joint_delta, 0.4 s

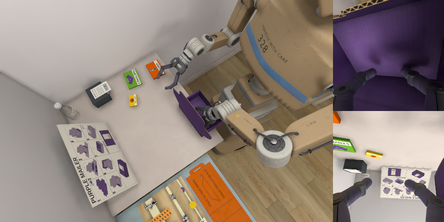R joints 2 3 -10 119 -4 -60 -85, 498 -199 141, 84 16 -52, -20 98 -2, 59, tips 0 -38 146, 0 38 147. L joints 83 8 -113 95 -47 -26 83, 397 27 32, 29 -28 -92, 0 96 -29, 44, tips 0 31 146, 0 -30 146. Torso joints 504. Base. Camera 603 254 971, -7 -34 -94, -92 39 -7

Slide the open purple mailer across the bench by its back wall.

R535555568492224573615506t500497500i500503500 L483528529437530555505501t500500500i500500500
